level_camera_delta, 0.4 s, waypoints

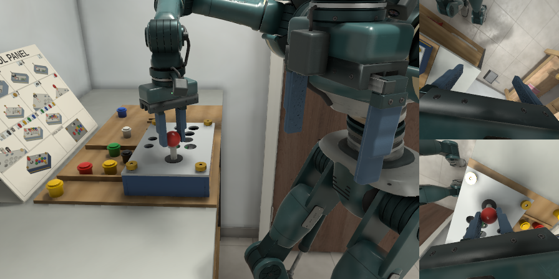R -84 284 623, 0 100 0, -82 0 -57, 32. L 119 145 303, 0 100 0, 32 0 -95, 110. Base. Camera 401, -1 42 91, 100 1 0

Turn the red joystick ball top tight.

R501501499501596500494 L500500500 B500500500
